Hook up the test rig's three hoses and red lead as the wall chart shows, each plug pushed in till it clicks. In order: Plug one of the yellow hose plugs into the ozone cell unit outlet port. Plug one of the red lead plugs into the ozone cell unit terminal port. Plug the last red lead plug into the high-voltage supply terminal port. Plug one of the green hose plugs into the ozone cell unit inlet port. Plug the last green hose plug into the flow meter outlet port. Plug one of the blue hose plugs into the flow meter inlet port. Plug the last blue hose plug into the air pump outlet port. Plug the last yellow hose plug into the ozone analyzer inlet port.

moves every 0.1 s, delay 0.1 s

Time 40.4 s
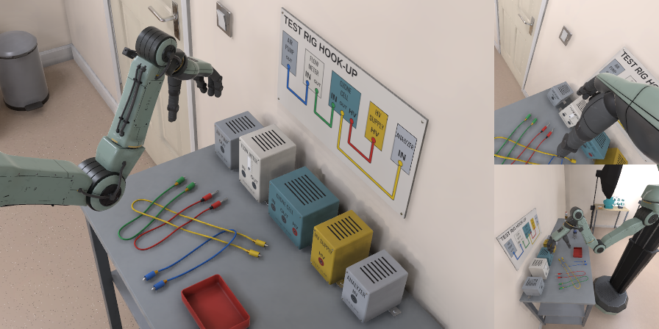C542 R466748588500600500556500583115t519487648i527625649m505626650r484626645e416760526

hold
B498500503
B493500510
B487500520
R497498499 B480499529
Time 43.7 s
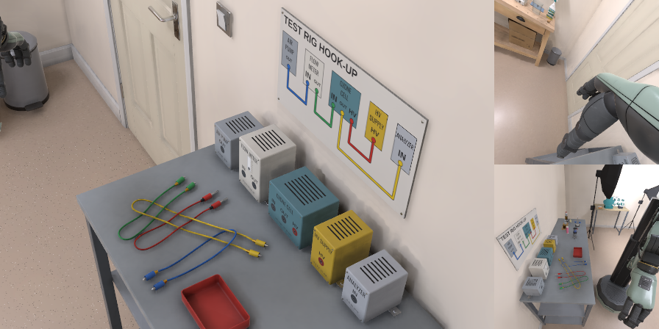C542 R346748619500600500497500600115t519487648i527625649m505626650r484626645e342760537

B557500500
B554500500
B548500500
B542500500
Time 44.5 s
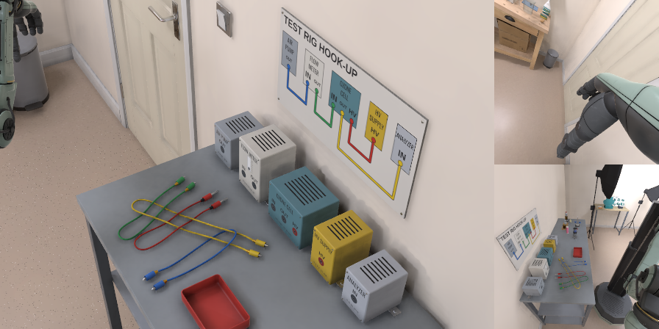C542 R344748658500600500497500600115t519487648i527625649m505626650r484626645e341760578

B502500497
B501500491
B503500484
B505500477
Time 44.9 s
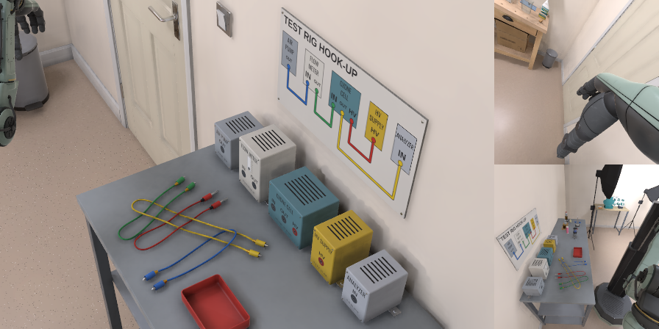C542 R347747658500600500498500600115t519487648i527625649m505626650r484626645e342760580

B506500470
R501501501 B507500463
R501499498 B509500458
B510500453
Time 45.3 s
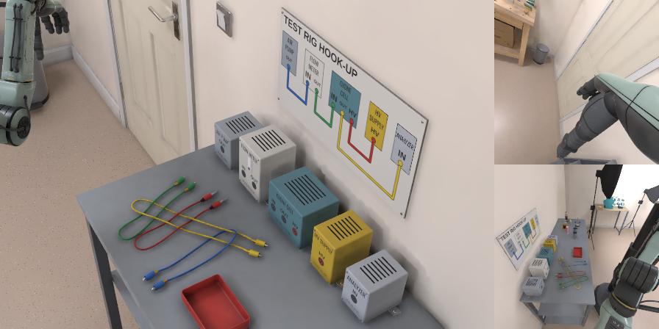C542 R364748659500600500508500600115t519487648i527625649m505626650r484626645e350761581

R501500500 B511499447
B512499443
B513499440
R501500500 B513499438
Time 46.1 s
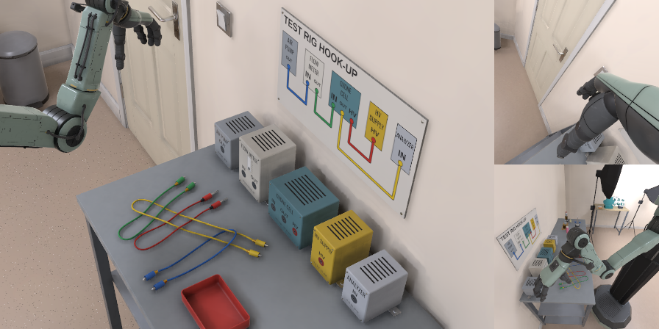C542 R432748642500600500546500589115t519487648i527625649m505626650r484626645e391760575

B515499434
B514499436
B513499438
B512499441
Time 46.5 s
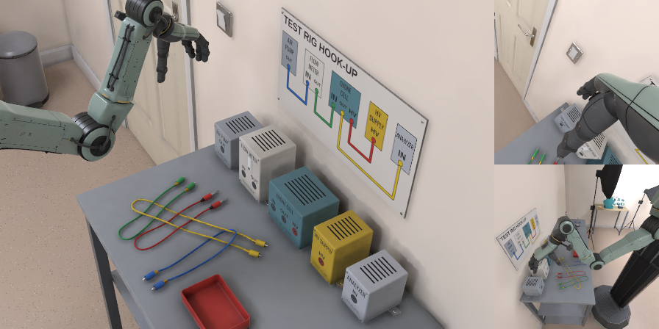C542 R459748626500600500561500580115t519487648i527625649m505626650r484626645e405760569

B512499444
B511499449
B509499455
B508499461
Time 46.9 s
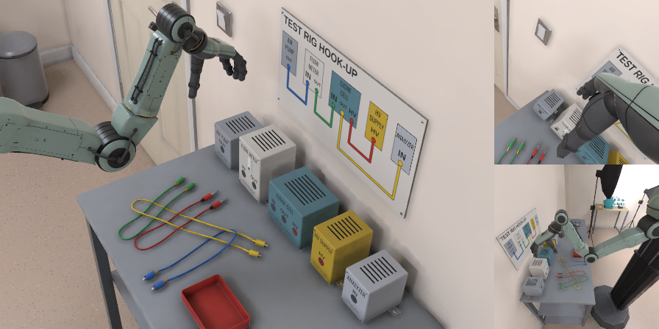C542 R483748605500600500574500567115t519487648i527625649m505626650r484626645e421760557

R498499500 B507499466
B506500473
R499500501 B504500480
B503500487
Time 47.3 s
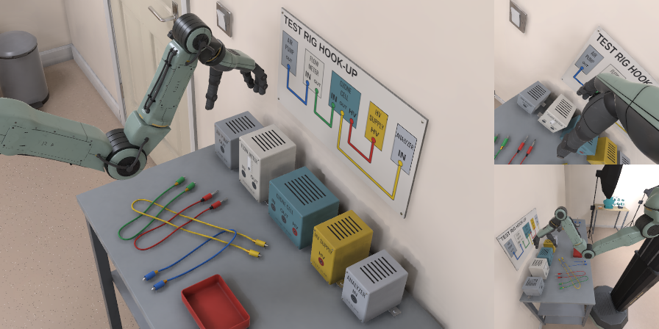C542 R493748594500600500579500561115t519487648i527625649m505626650r484626645e427760552

R499500501 B501500493
hold
hold
hold
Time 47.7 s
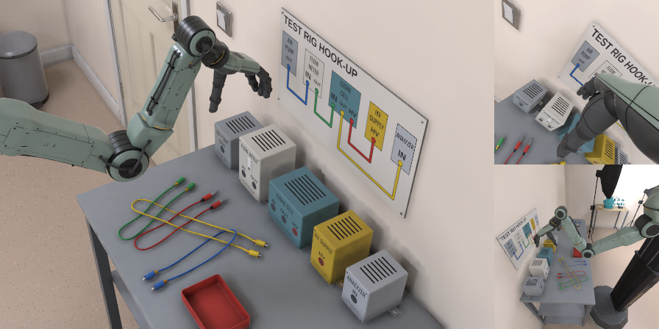C542 R494748593500600500580500560115t519487648i527625649m505626650r484626645e428761551

hold
hold
Ri499500500m500496500
Ri497500500m500472496r500482501
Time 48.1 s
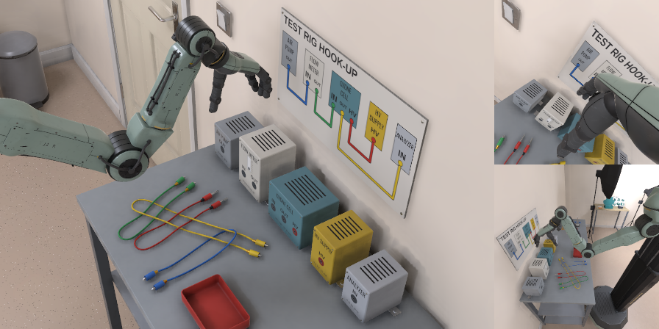C542 R494748593500600500580500560115t519487648i527625649m505625650r484626645e428761551

Ri494500500m501440475r500449490
Ri494500499m502438453r502426457
Rm502459449r503443438
Ri498501499m502484468r503474446
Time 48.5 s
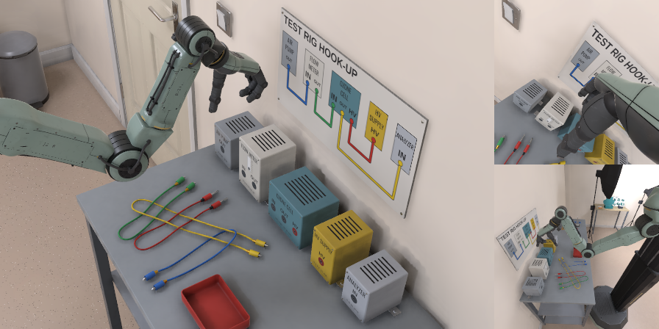C542 R494748593500600500580500560083t519487647i521621650m507557606r485552607e428761551

hold
Rm501498493
Rt500501500i499501500
R500503499500503500500t500504501i499497500m500500496r500501499
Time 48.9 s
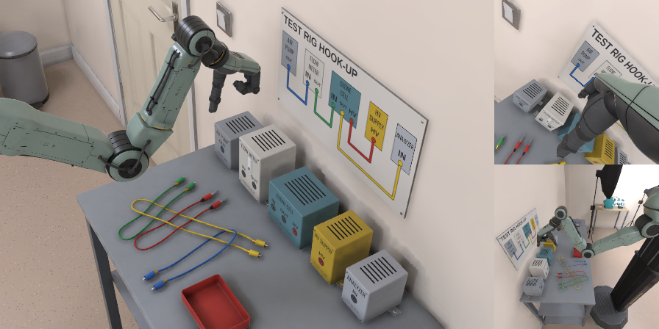C542 R494748593500600500580500560080t520487648i520620650m508552591r487548580e428761551

R501507497501507500500t500507501i500494500
R501513494501511501500t500510501i500491500
R501518491501515501500t500511500i500490499
R502524489502521501500t500511500i500490500
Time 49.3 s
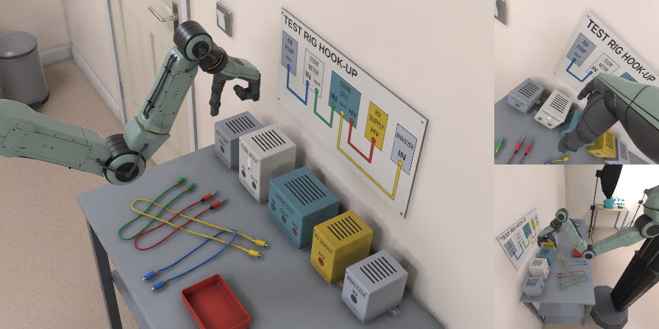C542 R495752591499600501587500549067t520496649i520612650m508553590r487549579e426763550

R503528487503526501500t500511500i500490497
R503533484503530501500t500510499i500490491
R503535483503532500500t500510494i501489485
R503537484503532500500t500511486i502490483
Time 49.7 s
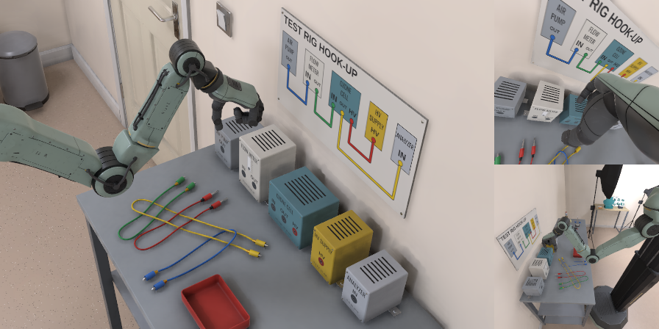C542 R496765585499600507599501510046t520510648i520597644m508553590r487549579e418772549

R503537484503533499500t501511482i502491489
R503537484503533499500t502508485i502491495
R502537484502533499500t501508492i501490499
R503537484502533498500t501509498i501495500
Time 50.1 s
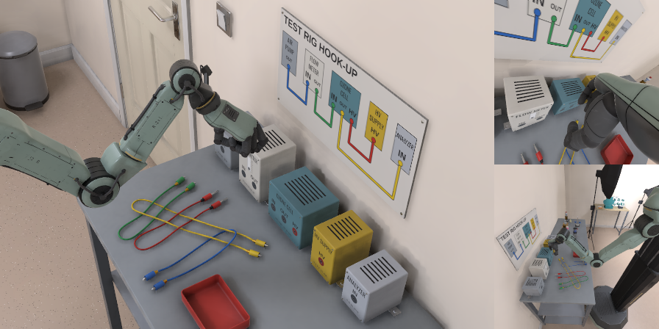C542 R498783577505599512590501455025t522524629i523583630m508553590r487549579e407780547

R503537484502533497500t500509500i500495500
R503537484502533497500i500497500
R503536485502533497500t500501500
R502537485501533497500t500501500
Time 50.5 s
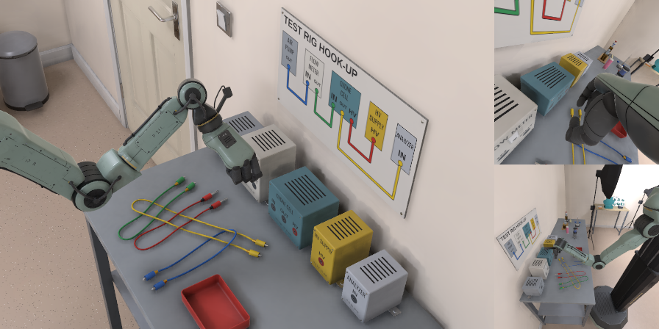C542 R499797571514598511562500421014t522532629i523578630m508552589r487549579e404782547

R503537485501533497500t500502499
R503536486501532497500t500500499i500499500
R503535486501532497500t501504498i501495498m500500498r500500499
R504534485500530497500t500502500i500500501m499500500r500500501
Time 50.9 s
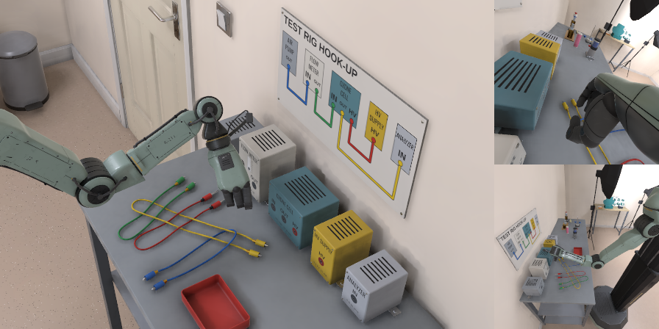C542 R501816563523597503510500401012t522533628i523577630m508552589r487549579e408779549

R505532483500526497500t500503499i500498499m500500499r500500499
R504527483500520498500t500500501i500503501m500500501r500500501
R503521485500514500500
R503514489500509500500i500502501m500500501
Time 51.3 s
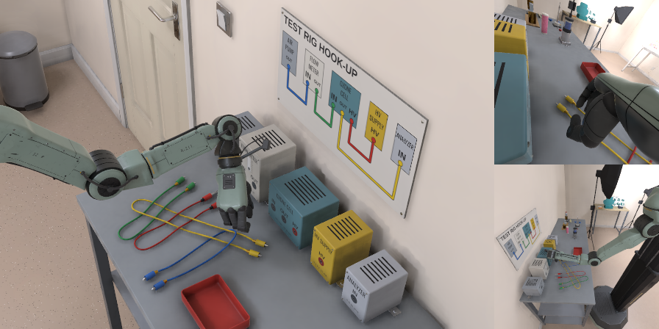C542 R503827557526597495481500402010t522536628i524577630m508552589r487549579e413775550

R502509493500505500500
hold
R500500499
hold
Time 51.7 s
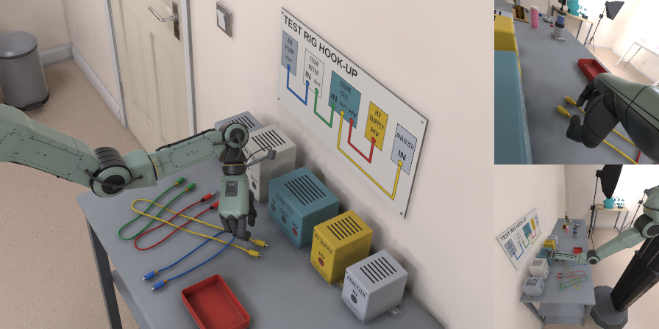C542 R503830554525597493474500403011t522535628i524578631m508552589r487549580e416773550

hold
hold
R506505499i500499500
R512509498
R514510498
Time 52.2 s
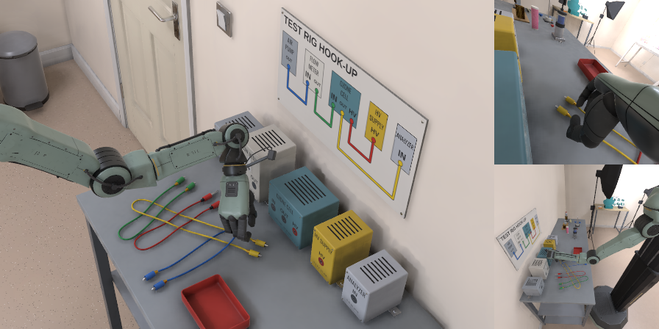C542 R504831553525597493474500403011t522535628i524578631m508552589r487549580e417772550

R512510498
R508510498
R504508499
R503505502
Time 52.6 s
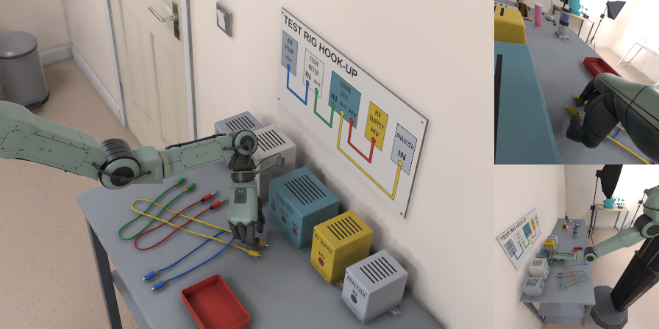C542 R509836552525597493474500403011t522535629i524577631m508552589r487549580e423766551

R502503504
R502502506
R502501506
R501502503500499500500
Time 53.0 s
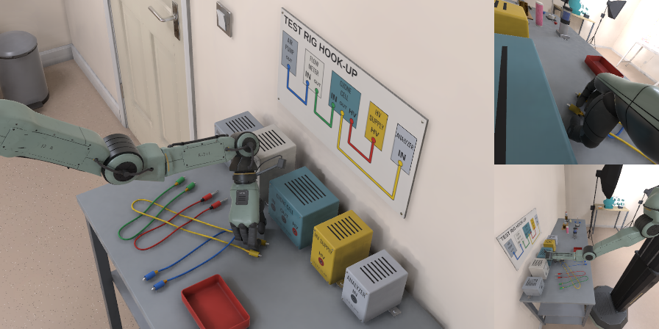C542 R510838554525597493474500403011t522535629i524577631m508552589r487549580e425764552

R499504499t500502500i500498500
R499506498t500505500i500495500
R500506498i500495500
R500504499i500501500
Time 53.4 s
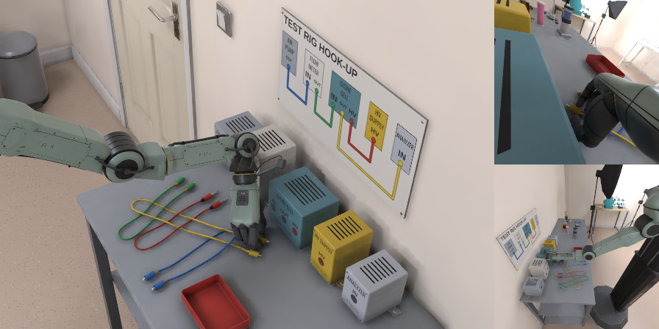C542 R510839554525597493475500403008t522537629i524575631m508552589r487549580e425763553

Ri500502500
Rt500501500
Rt500502500
Rt500503500
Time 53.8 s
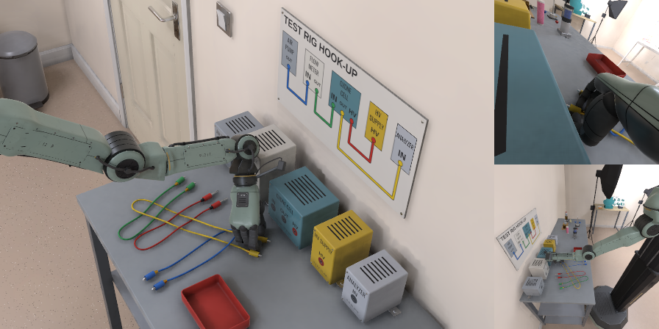C542 R511840554525597494475500403004t522540629i524575631m508552589r487549580e425763553

Rt500504500
hold
Rt500494500
Rt500490500i500502499
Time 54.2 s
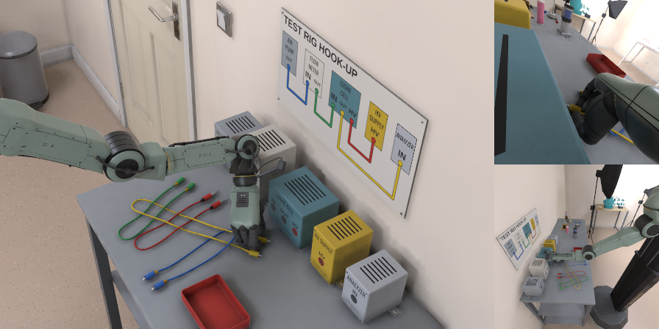C542 R511840554525597494475500403001t522544629i524575631m508552589r487549580e425763553

Rt500489500
Rt500496500i500502500
hold
Rt500502500
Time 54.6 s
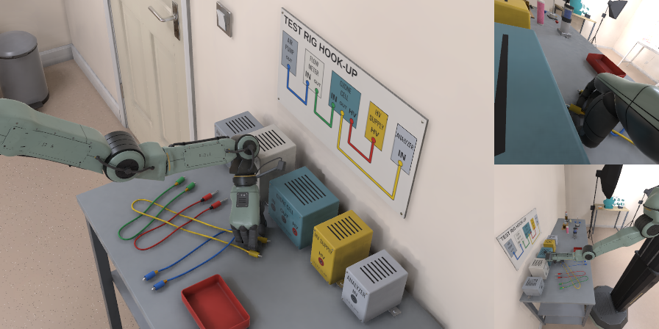C542 R510840554525597494475500403012t522534628i524577630m508552589r487549580e425763553

hold
R500499500
R500498500
R500494500
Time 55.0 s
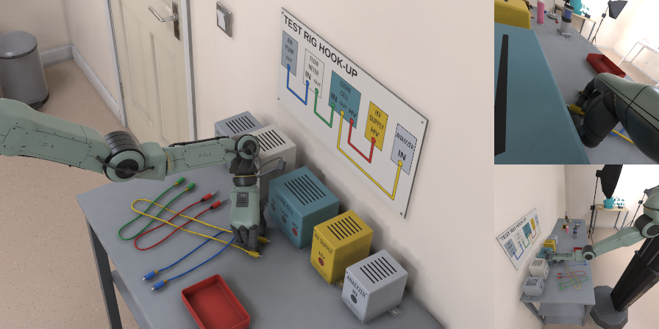C542 R511840554525597494475500403011t522535628i524578631m508552589r487549580e425763553

R500489500
R500481499
R502475496t500497500i499502500
R507472488i499503500
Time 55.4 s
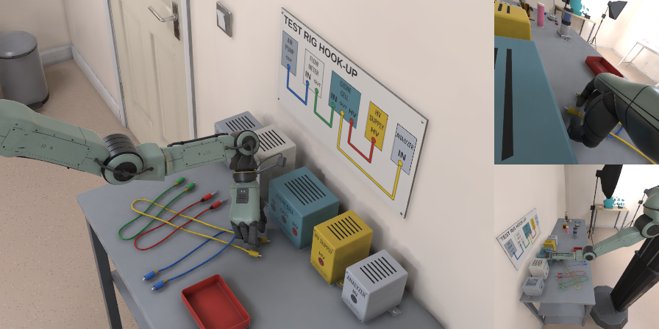C542 R510835554525597494475500403010t522536628i524578631m508552589r487549580e424765552

R512471480t500497500
R515473477
R514477477
R512482480
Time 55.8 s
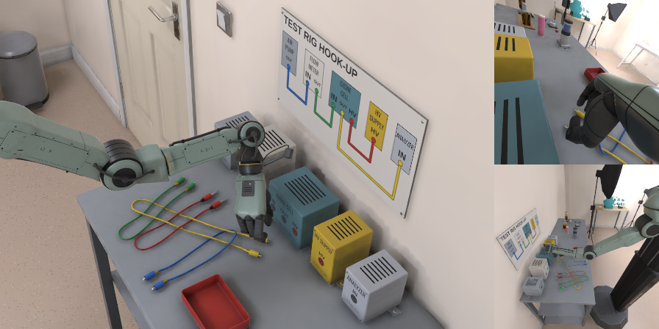C542 R516821545525597494475500403015t522532628i523581631m508552589r487549580e426765547

R509486485
R506490490
R503494495
R501498498
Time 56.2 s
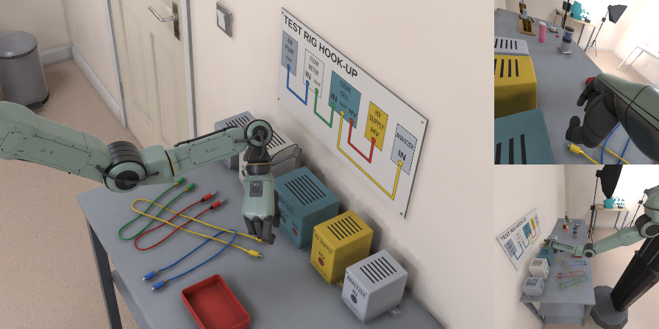C542 R519816539525597494475500403015t522532628i523581631m508552589r487549580e428764545

hold
R500500500
hold
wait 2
R496503504
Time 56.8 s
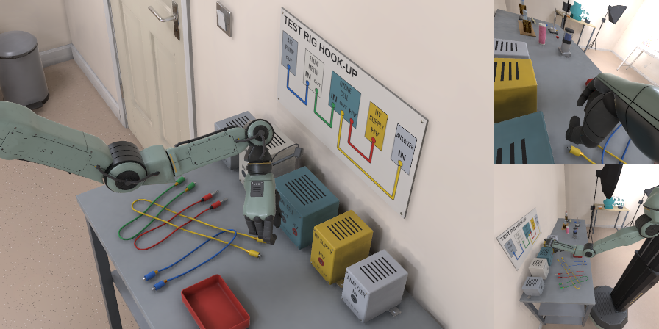C542 R519816539525597494475500403015t522532628i523581631m508552589r487549580e428764545

R491507509
R486511515
R482514520
R478520523
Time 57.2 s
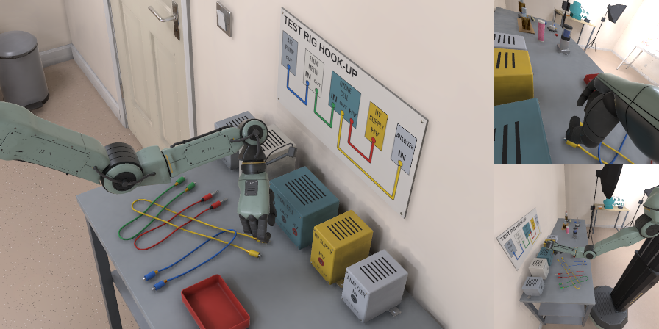C542 R514820545525597494475500403015t522532628i523581631m508552589r487549580e423767547

R478523523
R481522519
R486518514
R491513509
